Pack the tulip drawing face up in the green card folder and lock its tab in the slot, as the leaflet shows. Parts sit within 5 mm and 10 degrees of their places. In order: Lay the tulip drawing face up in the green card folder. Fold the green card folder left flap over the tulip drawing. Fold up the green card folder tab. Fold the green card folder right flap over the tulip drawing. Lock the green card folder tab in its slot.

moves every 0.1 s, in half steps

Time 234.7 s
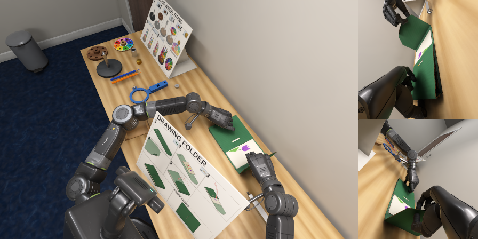C557 R565699328513585552468454583003t516527608i521544604m506548569r490540558l479540553e551689212 L550720383546584527425521563030t516484607i516422608m506456575r490460566l479461560e435694378

Rm500500497
Rt501507496i501494496r499501499l500501499
Rt501508496m500499498l500501499
Rt501507497r500501499
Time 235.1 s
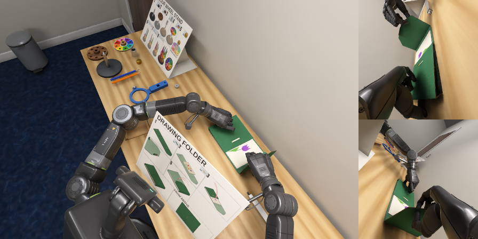C557 R565699329512584552468454583001t517531607i520546606m506547566r490542557l478542551e551689212 L550720383546584527425521563030t516484607i516422608m506456575r490460566l479461560e435694378

Rm500499498r500502499 Li501500502
Ri502491493m500499498
R496500511
R488500523500500500500 Li501500501
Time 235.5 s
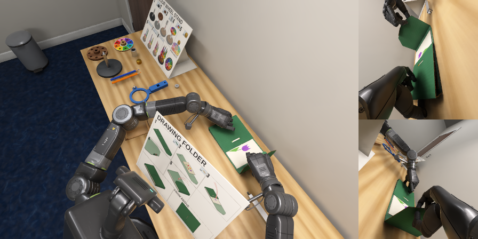C557 R565699329512585552468454583000t516532608i520548607m506546564r490543556l478542551e551689212 L550720383546584527425521563030t516484607i516422608m506456575r490460566l479461560e435694378

R485500531497500500500
R483500535
R483498535496502498500t502503496i503488490m500499499
R482496534495502497500 Li501501502
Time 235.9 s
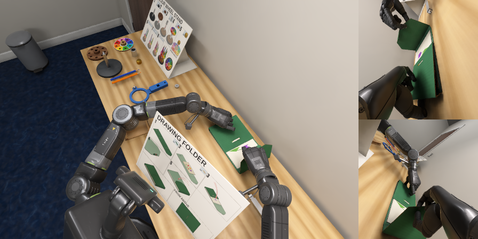C557 R562699334513586550468456584001t515532607i519550609m506546564r490543556l478542551e550687218 L550720384546584527425521563030t516484607i516422607m506456575r490460566l479461560e435694378

R482496534493500495500
R482498534492500496500
R482500534492500496500t504503499i504486488e492478543
R483502533492500496500
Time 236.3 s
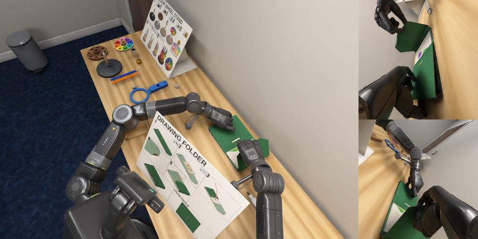C557 R558699341516589543467464587001t514532606i519551609m506545563r490543556l478542551e549682226 L550720383546585527425521563030t516484607i516422607m506456575r490460566l479461560e435693378

R488502523
R495504512
R500502506501502502500
hold
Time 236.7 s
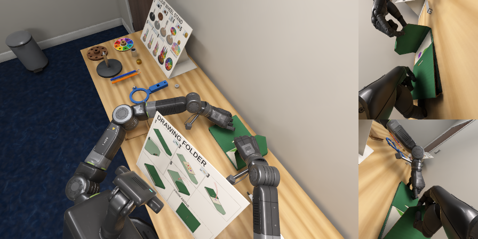C557 R557699344517590541467466588001t514532606i519552610m506545563r490543556l478542551e548680229 L550720384546584527425521563030t516484607i516422608m506456575r490460566l479461560e435693378

R501502502
hold
R501502502t503501500i503490493 Li501502502
R501500504504500502500t501500500i500498499 Li501502501
R501500507t500499500i500501500
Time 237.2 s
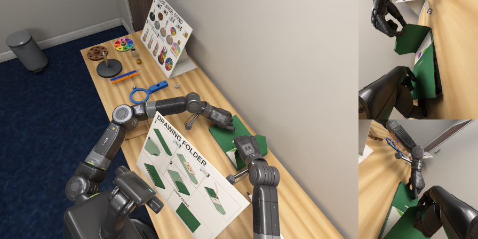C557 R557699344517590541467466588001t514532606i519552610m506545563r490543556l478542551e548680229 L550720384546584527425521563030t516484607i516422608m506456575r490460566l479461560e435693378

R502498509505500503500t500498500i500501500
R499496508507500502500t500497500i500501499
R498494507507500502500t500497500i500502499
R498494507t501493501i499510498m500499503r500498502l500499502
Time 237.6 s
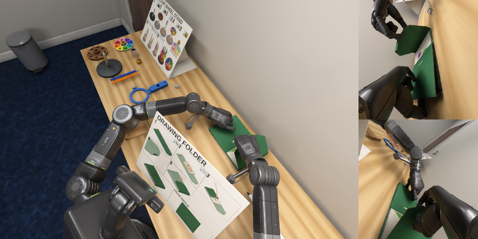C557 R557699346516588544467463587006t513529606i518555611m506545563r490543556l478542551e548682229 L550720383546585527425521563030t516484607i516422607m506456575r490460566l479461560e435693378

R500494506504500502500t501487500i498519496m500499506r500499504l501498503 Lt500501500
R498496507504500502500t501481504i498524496r500498507l501498506
R500498506504500502500t500486507i498516499m500500506l500499503
R500498506504498502500t500493506i499506500m500500506r500500504
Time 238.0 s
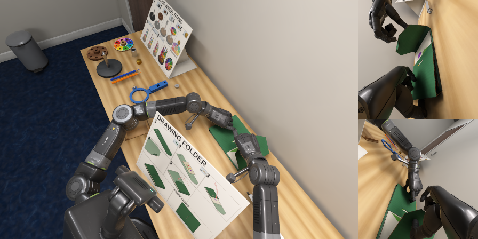C557 R557698347514587546467460586035t514511610i516578607m506544569r490541562l479540556e549683230 L550720384546585527425520563031t516484607i516422607m506456575r490460566l479461560e435693378

R500498506504498502500t500500504r500500502l500500502
R500502506505502503500t499501502m500500503r500500502 Lt499500500
R502510506508510506500t499500502
R508524504511514509500r500500502l500500502 Lt499499500
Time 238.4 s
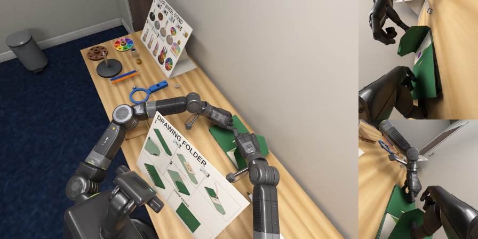C557 R557699349513586549470456585036t514510615i516578607m506544574r490541565l478540558e549684230 L550720384546585527425520563031t516485607i516422607m506456575r490460566l479461560e435693378

R513532502512518511500r500499501
R516538500505516509500e502504490 Li501502501
R518540493488510502500t501500500l501499501
R521538488476504497500 Lt500499499
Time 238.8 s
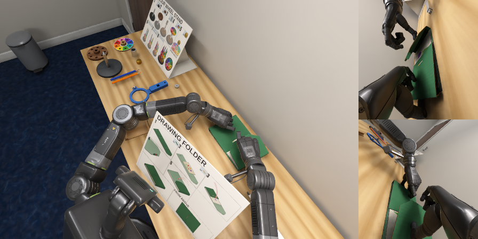C557 R560707349514586549481453586036t514510615i516578607m506544574r490540566l478539559e549684228 L550720384546585527425520563030t515484607i516422607m506456575r490460566l479461560e435693378

R522528489468500493500
R522522489465500493500t501500499
R522518489464500491500
R524516485467500492500t499499499
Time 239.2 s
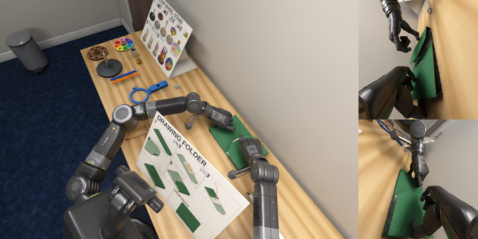C557 R565712346518594528480476595034t515512614i516578607m506544574r490540566l479539560e548681234 L550720384546585527425520563030t516484607i516422607m506456575r490460566l479461560e435693378

R526514481474500494500t499498500
R529514475483500496500t499498500e498496513
R531516471t499498500
R526518472504500502500t499499499
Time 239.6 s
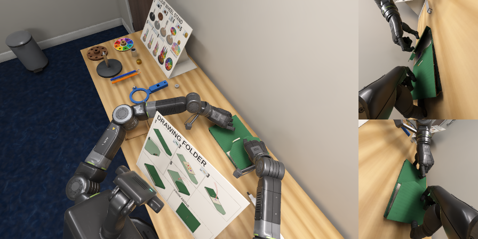C557 R571714341521597515479489597034t514512613i516578607m506544574r490540566l479539560e546680237 L550720384546584527425521563030t516484607i516422607m506456575r490460566l479461560e435694378

R517516480517500504500t501504495 Lt500500499
R507510489525500505500t502506498i501496500m500500499r500500499l500501499
R499508498522500505500t502510498i501492498m500500497r500500497l500500497
R494506505515500503500t501510499i501490498l501500497
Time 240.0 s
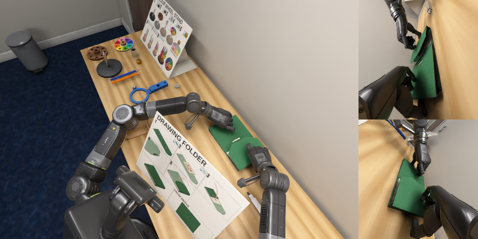C557 R573718339518594528480476595027t515517611i517575607m506544573r490540565l479539559e550686229 L550720384546585527425520563030t516484607i516422607m506456575r490460566l479461560e435694378

R489502515506500500500t500498497i499503501m500500501r500500501l500500501
R490500516499500498500t501496496i499508502l500500502
Rt500494497i499510502 Li501502502
R497498503i499506501m500500501 Lt500501500
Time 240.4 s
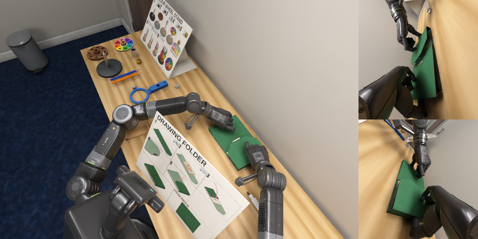C557 R572718341518594529480474595029t515516607i516577607m506544574r490540565l479539559e550686230 L550720384546585527425520563030t516484607i516422607m506456575r490460566l479461560e435693378

Rt500499499
hold
Rt501500499
Rt501500500i500499501
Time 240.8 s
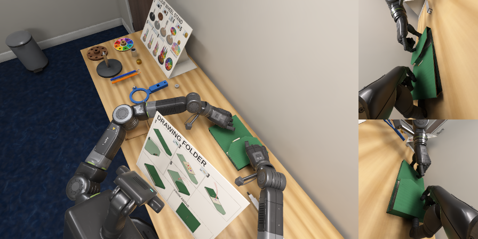C557 R572718341518594529480474595032t516516607i515581608m506544574r490540566l479539559e550686230 L550720384546585527425521563030t516485607i516423608m506456575r490460566l479461560e435693378

Ri500498500 Lt500499499
R498500501 Li501501501
Ri500498500
Ri500498500
hold
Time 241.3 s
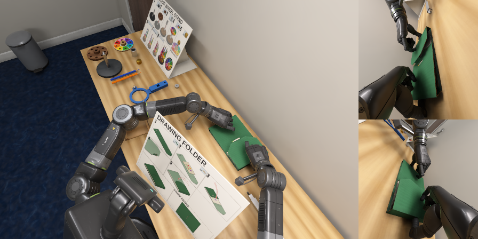C557 R572718342518594529480474595031t516515607i516579608m506544574r490540566l479539559e550686230 L550720384546585527425520563030t516484607i516422608m506456575r490460566l479461560e435693378

Rt500501499i500498499
hold
R502502499504506502500 L500510497i501501501
R504502499510514502500i500499500 L502508499
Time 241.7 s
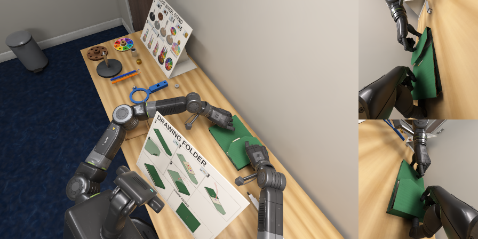C557 R572718342518594530481474595030t516516607i516578607m506544574r490540566l479539559e550686230 L550720384546585527425520563030t516484607i516422608m506456575r490460566l479461560e435693378

R506504498515518503500e502496480 L503504500503498503500
R506502498517518501500 L501502502
R504502499517512501500 L501500502504498505500
R502502499514506501500 L503498500505500506500
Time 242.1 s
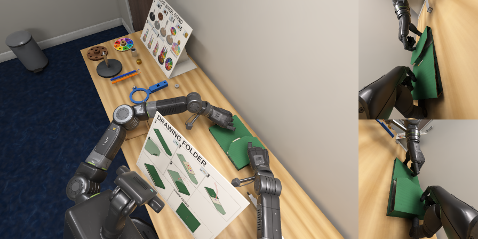C557 R573718341521591536491465593029t516516607i516577607m506544574r490540566l479539559e550685225 L550720384545585528424520563030t516484607i517423607m506456575r490460566l479461560e436693378

R499502498510502502500 L503498497i500500501
L500498494t499499499
L500498494503498503500
Ri500501500 L502498493
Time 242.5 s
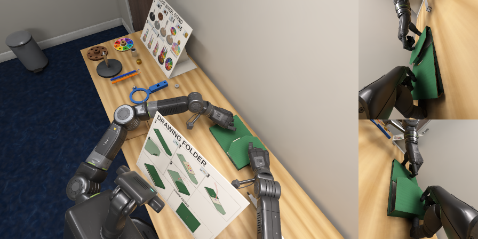C557 R574718342520589541493459591029t515517607i516577607m506544574r490540566l479539559e550686223 L551719384544585529424517563030t516485607i516422607m506456575r490460566l479461560e437692377

L504498492503500503500
Rt501499500 L502498493503500503500t499498498
L502498493
Li500500501
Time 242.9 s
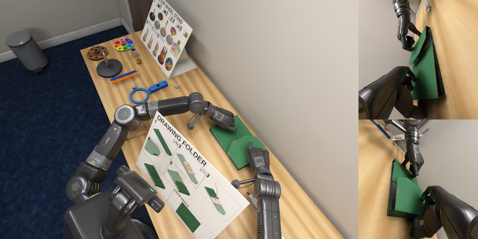C557 R573718342520589541493459591029t515516607i516578607m506544574r490540566l479539559e550686223 L551719383542585530424515563031t516485607i516422607m506456575r490460566l479461560e438691376

Ri500500501
Rt502500500
hold
hold
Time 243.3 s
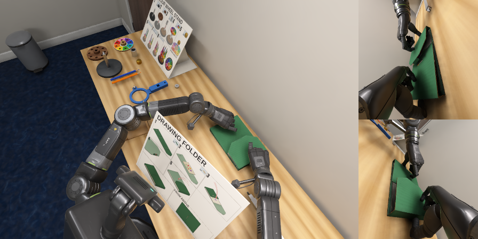C557 R573718342520589541493459591030t515516607i516578608m506544574r490540566l479539559e550686223 L551719383542585530424515563030t516484607i516422607m506456575r490460566l479461560e438691376

Lt500498498
R500504500 L503498495
L505498493503500503500
L506498492
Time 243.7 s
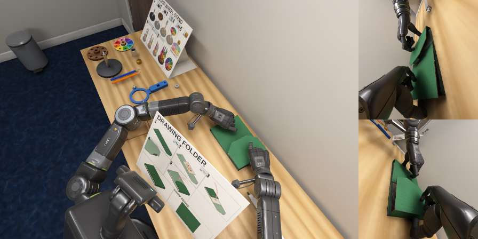C557 R574718342520589541493459591030t516516607i516578608m506544574r490540566l479539559e550686223 L552719383542585530424515563030t516484607i516422607m506456575r490460566l479461560e439691376

R498504501t502500500i500500499 L505498493500500500500i500501501
R498504501499500498500 Lt500498497
R497504503497500500500 L500498497499500498500
R497504503497500500500 L499498496497500497500i500501501
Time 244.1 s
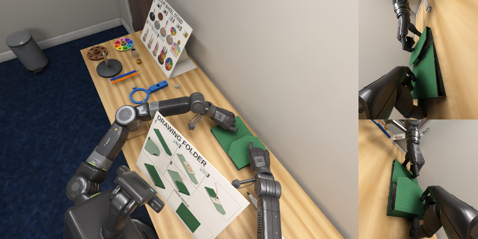C557 R574718341521589541493460591030t516516607i516578607m506544574r490540566l479539559e550686224 L552719382543585530424516563030t516484607i516422608m506456575r490460566l479461560e439692376

hold
Lt500499498i500502500
hold
Ri500500501
hold
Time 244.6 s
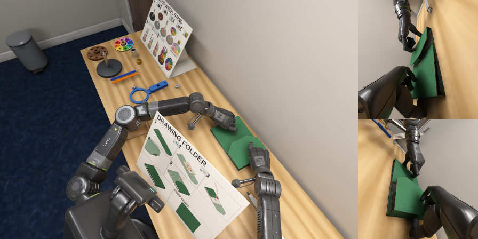C557 R574718342521589540493461592030t516516607i516578607m506544574r490540566l479539559e550685224 L552719382544585529425517563029t515483606i516421608m506456575r490460566l479461560e438692376

R496504501499500498500
R497504503494500500500t501501500 L500496494499498498500t500500498i500502499
R497504503493500501500
R497504503493500501500 L500496494497500497500i500502499
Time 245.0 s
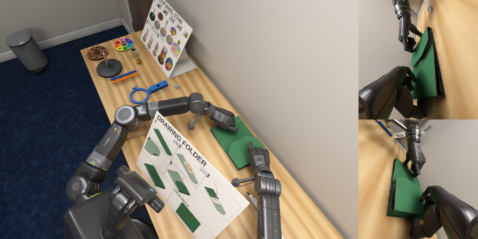C557 R574719342521591537493464593030t516516607i516578608m506544574r490540566l479539559e550685225 L552719382544585529424518563028t515483606i516423607m506456575r490460566l479461560e438692376

R497504503493500498500 L500496494497500497500t501501499i500499500e502502499
R497504503494500500500 L499494496496500495500i500499500e500502500
R495504504494500500500 L499494496495500494500t502501499e501504502
L499494496495500494500e500510503
